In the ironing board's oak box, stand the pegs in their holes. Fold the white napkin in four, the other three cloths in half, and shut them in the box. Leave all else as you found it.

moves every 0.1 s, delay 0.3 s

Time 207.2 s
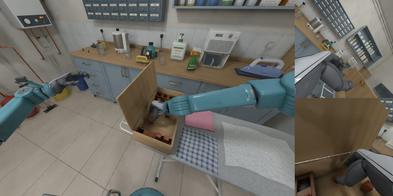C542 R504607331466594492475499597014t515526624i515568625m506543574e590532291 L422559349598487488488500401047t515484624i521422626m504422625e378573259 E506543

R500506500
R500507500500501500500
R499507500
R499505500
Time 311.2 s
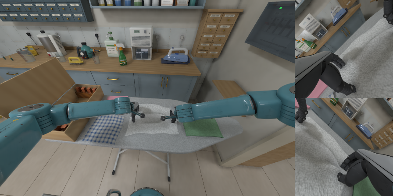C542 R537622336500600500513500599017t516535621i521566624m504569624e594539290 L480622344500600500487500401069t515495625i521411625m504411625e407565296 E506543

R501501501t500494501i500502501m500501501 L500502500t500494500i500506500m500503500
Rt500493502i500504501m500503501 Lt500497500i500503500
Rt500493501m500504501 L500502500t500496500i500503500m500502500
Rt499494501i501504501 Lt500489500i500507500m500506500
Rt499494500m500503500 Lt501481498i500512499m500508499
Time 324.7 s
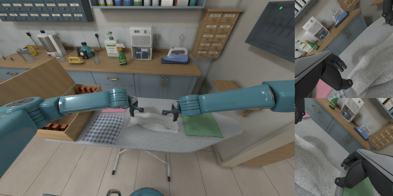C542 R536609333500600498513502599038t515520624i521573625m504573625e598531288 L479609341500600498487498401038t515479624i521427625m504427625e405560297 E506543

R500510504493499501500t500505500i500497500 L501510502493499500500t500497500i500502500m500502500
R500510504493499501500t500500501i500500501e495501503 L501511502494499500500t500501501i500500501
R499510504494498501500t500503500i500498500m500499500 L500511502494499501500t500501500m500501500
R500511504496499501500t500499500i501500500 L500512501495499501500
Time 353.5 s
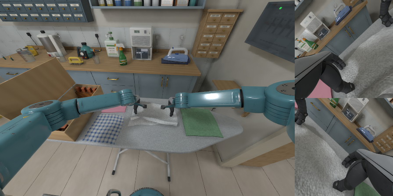C542 R537622354500600501509499600051t515514624i521579625m504580625e589540292 L481622359500600502491502400057t515489624i521418625m504418626e414565300 E506543

Rt499491502i500503501m500500501 Li500504500m500504500
Rm500499501 Lt501489498i500508499m500506499
Rt500503500i500496500m500498500 Lt501486497i500511498m500507499
Rt500499500i500498500m500498500 Lt500491498i500508498
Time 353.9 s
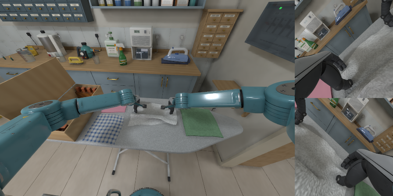C542 R537622354500600502509498600034t516525623i521573625m504576624e589541292 L481622359500600501491501400040t515478624i521424625m505424625e414565299 E506543

Rt500498500 Lt499498500i500503500m500503500
Rt500503500i500495500m500495500 Lt500496500i500504500m500504500
Rm500495500 Lt500491498i500507499m500506499
Ri500495500m500495500 Lt501489497i500507498m500506499
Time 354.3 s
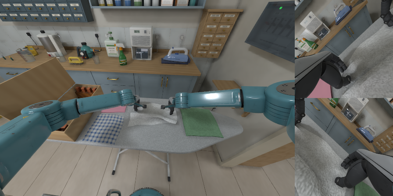C542 R537622354500600502509498600038t515521624i521574625m504576625e589540292 L481622359500600502491502400020t516467622i521434623m505431624e414565299 E506543

Rt500502500m500499500 Lt500494499i500504499
Rt501510498i500494498m500497499 Lt500501501i500500501m500502501
Rt501518496i500489497m500495498 Lt499505502i500498501m500500501
R500502501t501520495i500489497m500494498 Lt499505502i500498501
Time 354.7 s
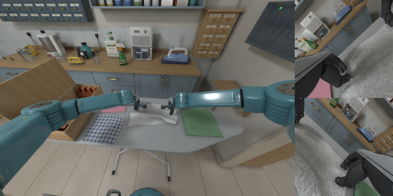C542 R537622354500600501509499600033t515522624i521569625m504571625e589540292 L481622359500600502491502400009t516461621i521439623m505436623e414565299 E506543

Rt499496501i500504501m500501501 Lt499505502i500498501m500500501
Rt500496502i500502501m500500501 Lt499504501i500498501
Rt500500501i500499501m500498501 Li500498501
R500501500t500502500i500497500m500498500 Lt500503501
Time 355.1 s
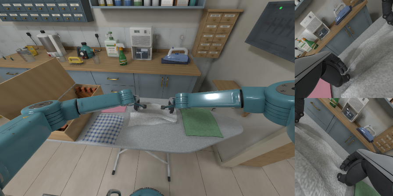C542 R537623354500600502509498600011t516537621i521559623m504566624e589541292 L481622359500600502491502400011t516464622i521439624m505438624e414565299 E506543

Rt500501500 Li500498501
Rt500498500m500499500 Lt500503501
Rt500497501i500501501
hold
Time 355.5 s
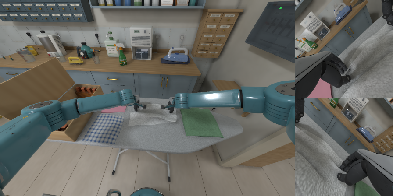C542 R537622354500600502509498600012t516535623i521560624m504565625e589541292 L481622359500600502491502400014t515466623i521438624m505438624e414565299 E506543

Rt500501500i500499500m500499500 Lt500499500i500501500m500501500
Rt500508498i500495498m500496499 Lt501492498i500504499m500503499
Rt501515495i499490496m500494498 Lt501485495i500509497m500505498
Lt501484495i500510497m500506498
Rt501509497i500494498m500496499
hold
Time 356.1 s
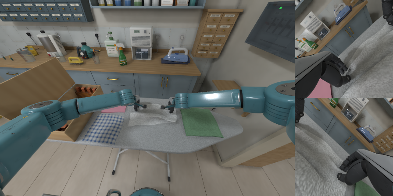C542 R537622354500600502509498600007t516537622i521557624m504562624e589541292 L481622359500600502491502400009t516463623i521439624m505439624e414565299 E506543

Ri500493498m500498500 Li499509497m500506498
Rt501509497i499492498m500498500 Lt501490496
Rm500497500 Lt501489496i499510497
Rt501510496i499492497
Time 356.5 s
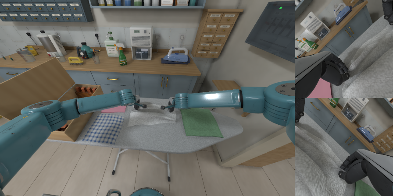C542 R537623354500600502509498600000t516542621i521556623m504558623e589541292 L481622359500600502491502400004t516459622i521440624m505440624e414565299 E506543

Rt501511496i500491497m500497499
Rt501512496
R500500500 L499502499m500506498
R500499500i499490496m500497499 L499501499
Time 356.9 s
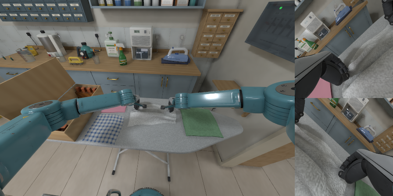C542 R537623354500600502509498600000t516541622i520555624m504556623e589541292 L481622359501600502491502400003t516459622i521441624m504441624e414565299 E506543

R500496500t501512495i499490496 L499498499
R500492500 L500494499i500510496
R500489500 L500490500499500500500t501489496
R500487501499500500500t501513495i499489496 L499488501t501490496i500508497m500505498
R500486501 L500487500
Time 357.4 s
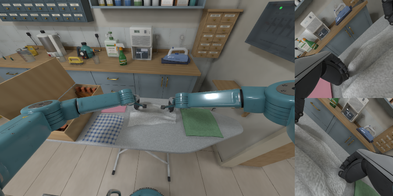C542 R537621354500600502509498600000t516542622i521555624m504555623e590540292 L481621358501600502491502400000t516457621i520443624m504443624e413564299 E506543

R500487500 L500487500m500504499
R500487500m500497500e501489499 L500486500i499509497e499490503
R500488500 L500487501499500500500t501489496
R500489500m500497499 L500489501m501504498
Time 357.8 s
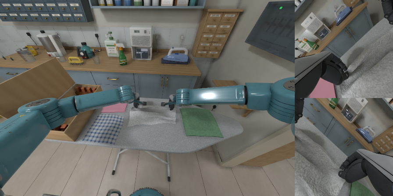C542 R537616354500600501509499600000t516542622i520555624m504555623e590537291 L481616358501600501491501400000t516457621i521443624m504445624e413562300 E506543

R501492500499500500500t501514495i500488496 L500492500
R501495500 L500495500
R500498500 L499498500m500505498
Rt501515494i499487495m501497499
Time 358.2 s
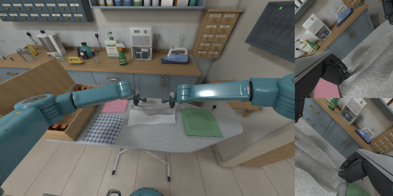C542 R537611354500600501509499600000t516541622i520555625m504553624e591533291 L481611359501600500491500400000t516457622i521443624m504445624e413559301 E506543

hold
Lt501488495i500510496
hold
hold
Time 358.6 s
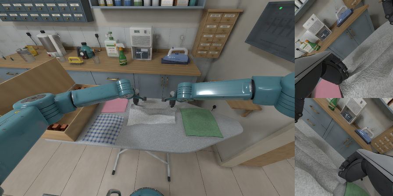C542 R537610354500600500509500600000t516541623i521555625m504553624e591533291 L481610359501600500491500400000t516457622i521443624m504445624e412559301 E506543

hold
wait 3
R500496500 L500496500
R501491500 L500491500
R501484500 L500484500
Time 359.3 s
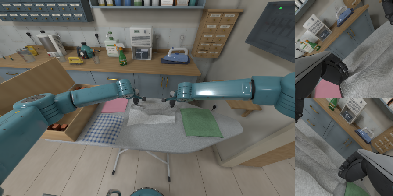C542 R537610354500600500509500600000t516541623i521555625m505553624e591533291 L481610359501600500491500400000t516457622i522444624m504446624e412559301 E506543

R501478500 L499478500
R500474500e502483497 L499474501
R500473500 L499473501
R501474502 L500473502
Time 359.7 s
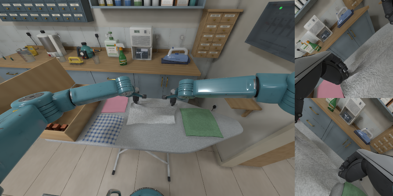C542 R537605354500600500509500600000t516541623i521555625m505553624e592531291 L481606358501600500491500400000t516457622i522444624m504446624e412558301 E506543

R501474503 L500474503
R501473505 L500473505
R501473506 L500473506
R501473507e498485497 L501473506e504483504
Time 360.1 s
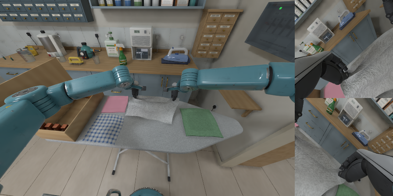C542 R537593355500600500509500600000t516541623i521555625m505553624e593524289 L481593359501600500491500400000t516457622i522444624m504446624e412551303 E506543

R501474507 L500474507
R501475507 L500475507
R501477507 L501477507
R501482506 L501482506
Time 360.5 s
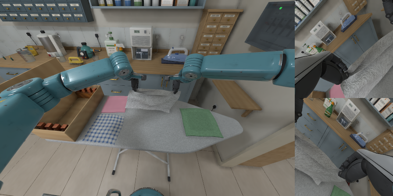C542 R538583357500600500509500600000t516541623i521555625m505553624e592519288 L481583362500600500491500400000t516457622i522444624m504446624e413547304 E506543

R501489504 L500489504
R500495502 L499495502
hold
hold
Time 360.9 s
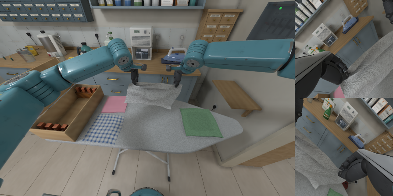C542 R538574360500600500509500600000t516541623i521555625m505553624e591516288 L481574364500600500491500400000t516457622i522444624m504446624e415542305 E506543

hold
hold
hold
hold
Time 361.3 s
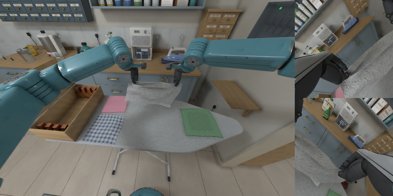C542 R538573360500600500509500600000t516541623i521555625m505553624e591515288 L481573365500600500491500400000t516457622i522444624m504446624e415541305 E506543

hold
L500500500
hold
hold
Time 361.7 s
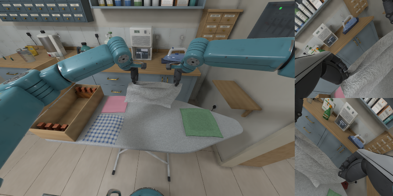C542 R538574360500600500509500600000t516541623i521555625m505553624e591515288 L481574365500600500491500400000t516457622i522444624m504446624e415541305 E506543

R500500501 L500503501
R500501503 L500506502
R500503505 L500510504
R500505507 L501514506
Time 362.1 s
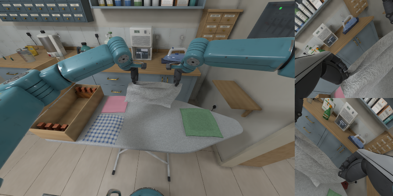C542 R538574360500600500509500600000t516541623i521555625m505553624e591515288 L481574365501600500491500400000t516457622i522444624m504446624e416542305 E506543

R500505508 L501516507
R500505508 L501517507
R500505508 L500517507
R500506508 L500517507
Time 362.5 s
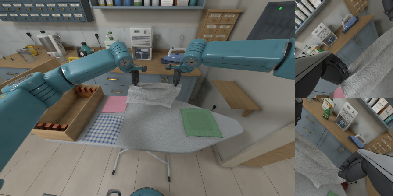C542 R538575363500600500509500600000t516541623i521555625m505553624e590517289 L481579367500600500491500400000t516457622i522444624m504446624e417544306 E506543

R500505508 L501517506
R500505507 L501517505
R500506502 L500515502
R500508496 L500513497500501500500
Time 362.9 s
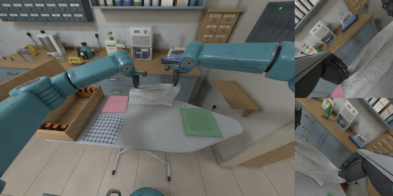C542 R538577366500600500509500600000t516541623i521555625m505553624e588519290 L482586370500600500491500400000t516457622i522444624m504446624e418547306 E506543

R500509491500501500500e504498498 L499511492e494502498
R499509487 L499509488
R499509485500501500500 L498508487500501500500
R500511484500501500500 L498509486
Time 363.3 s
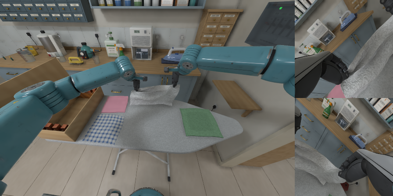C542 R537581365500600500509500600000t516541623i521555625m505553624e588520290 L482592369500600500490500400000t516457622i522444624m504446624e417550305 E506543

R500513483500502500500 L499510486500501500500
R499514482 L499510486500502501500
R499515481500502500500 L499511486
R500515480500502500500 L499511485499502500500
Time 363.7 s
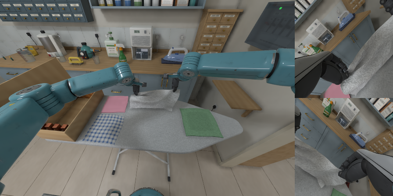C542 R537585360500600500511500599000t516541623i521555625m505553624e590520289 L481595364501600500489500401000t516457622i522444624m504446624e415551304 E506543

R499515480500502500500e505502498 L498511485500502500500
R499516481500502500500e503502499 L498511485500502500500
R499516481499502500500 L499512485500502500500
R500515480499502500500 L499511486500502500500
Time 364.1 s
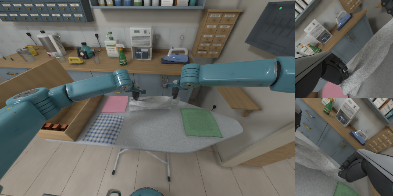C542 R537592350500600501514499599000t516541623i521555625m505553624e593522288 L481600357500600500486500401000t516457622i522444624m504446624e410555301 E506543

R500516480500502500500 L499511486500502500500
R499516480500502500500 L498511485499502500500
R499516481500502500500 L498510486500502500500e493502495
R499515482500502499500 L499510486500502500500
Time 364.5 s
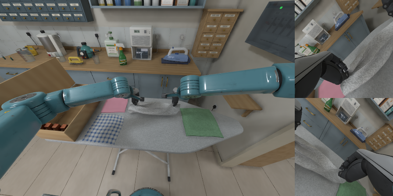C542 R537598342500600501517500599000t516541623i521555625m505553624e595524288 L481605350500600500483500401000t516457622i522444624m504446624e407558299 E506543

R499515482499502500500 L499510487500502500500
R499514483499502500500 L499510488500502500500
R499514483500502500500e500506501 L500510488500502500500
R499514483500502500500e498506502 L500510488500502500500
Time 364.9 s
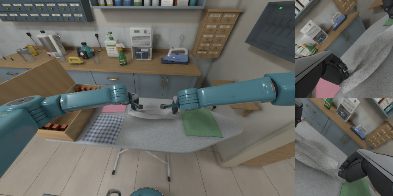C542 R536604335500600501519499598000t516541623i521555625m505553624e595527288 L480609345500600500481500402000t516457622i522444624m504446624e405559298 E506543

R499513484500502500500e498507502 L499510487499502500500
R499514484 L499510488
R499514484500501500500 L499509488500502500500
R499514484500502500500 L499509488
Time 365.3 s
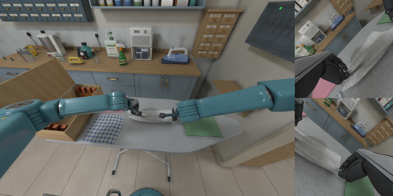C542 R536610328500600500522500597000t516541623i520555625m505553624e595530289 L480613340500600500478500403000t516457622i522444624m504446624e404561296 E506543

R499513484 L499509488500502500500
R499512485500502500500 L499509489
R499510489 L500507492500501501500
R500506493 L500504495
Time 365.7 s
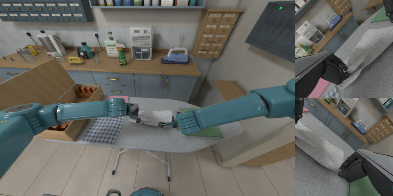C542 R535616321500600501524499597000t516541623i520555625m505553624e594534290 L480617335501600500475500403000t516457622i522444624m504446624e402563294 E506543

R500503497 L500502498
hold
R500500500
hold
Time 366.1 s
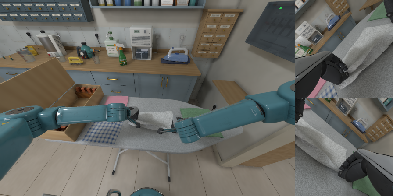C542 R535619317500600501526499597000t516541623i520555625m505553624e594538290 L480619332500600500474500403000t516457622i522444624m504446624e401565293 E506543

Li498509497
Rt501508497i500494497m499502500 Lt500496498i499504498m500499499
Rt500493500i501507500m499511501 Lt500510502i499493501m500490501
Rt499482501i501516500m499516501 Lt500520502i500486501m500484501
Rt499480501i500517500m500515501 Lt500521502i500485501m500485501
Rt499486501i500511500 Lt499514501
Lt499505500i500497500m500497500
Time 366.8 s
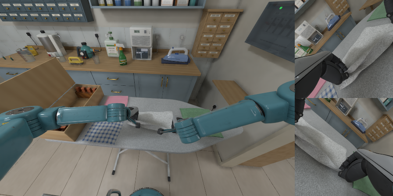C542 R535619317500600501526500597004t516539623i521557625m504560624e594538290 L480620332500600500474500403005t516461623i521441624m504440624e401565293 E506543

Rt500499500m500501500
hold
hold
hold
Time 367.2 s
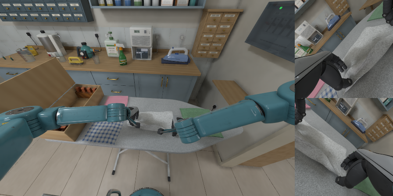C542 R535619317500600501526500597034t515522624i521571625m504571625e594538290 L480619332500600500474500403035t515478624i521429625m504428625e401565293 E506543

R500498500499500500500 L500498500
R500496500e500494500 L500496500499500500500
R500492500498499500500e502491499 L500492500498499500500
R500490500497498500500e504490498 L500490500497498500500
R500488501497498501500e505488497 L500488501497498501500
R500487502496497501500 L500487502497497501500
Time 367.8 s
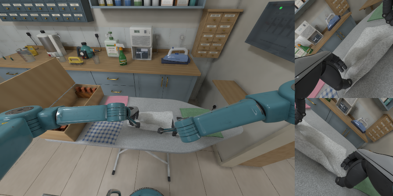C542 R535618317500600500526501597034t515522624i521571625m504572625e594536290 L480618332500600499474499403034t515478624i521429625m504428625e401564293 E506543

R501488503495496501500 L500487504495496501500
R501488505494496501500 L501488505494496501500
R501488507493496501500 L501489506493496502500
R500489507494495501500 L501490506493496501500
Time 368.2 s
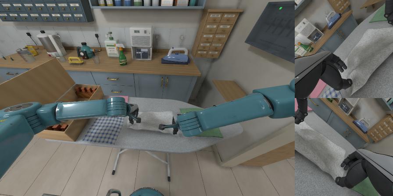C542 R535613317499600494522506597034t515522624i521571625m504572625e596531288 L480614332499600494478494403034t515478624i521429625m504428625e403562295 E506543

R500492505495496501500 L501492505495497501500
R500495504497498501500 L500494503497498501500
R500497502
R500499500 L500499501500499500500
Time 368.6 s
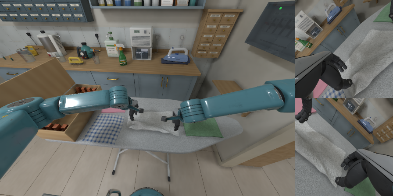C542 R535609319498599485515515598034t515522624i521571625m504572625e598528287 L480609334498599484484484403034t515478624i521429625m504428625e406559298 E506543

L500500500
hold
hold
R500502500499500500500 L500502499499501500500
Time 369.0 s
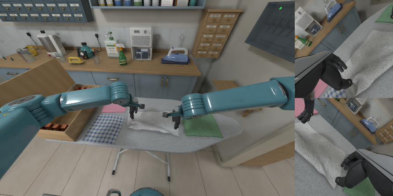C542 R535608320498599483514517598034t515522624i521571625m504572625e599527287 L480608335498598483486483402034t515478624i521429625m504428625e407559298 E506543

R500504499498501501500 L500504499498502500500i500499500
R501507499497503501500 L501507498497503501500e501498502
R501509498495504501500t500499500 L502509496496503501500t500501500
R500511497494504501500 L502510495495504501500
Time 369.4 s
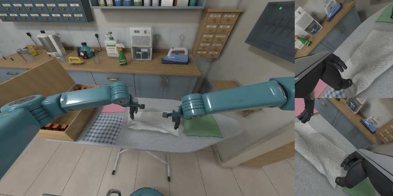C542 R535608320497598482514518597034t515522624i521571625m504572625e598528287 L480609334497598481485481403034t515478624i521429625m504428625e407559298 E506543

R500511497495504501500i500501500m500501500e495503503 L501511495494504501500m500499500
R501511497495504501500 L501511495494504501500
R501510498495504501500 L501511496495504501500
R501510499 L501510497
